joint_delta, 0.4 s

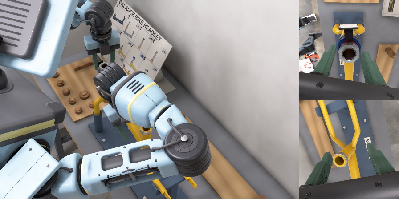R joints 135 45 -97 133 -85 101 16, 381 -219 335, 18 -27 -95, -92 31 -26, 65. L joints 126 21 -91 90 -79 93 132, 510 62 343, 1 -1 -100, 89 -46 1, 47. Torso joints 427. Base. Camera -160 -758 1276, 51 46 -73, 68 -73 2

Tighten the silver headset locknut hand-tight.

R502500501500501501500500 L512500486501510490554479 B500500500
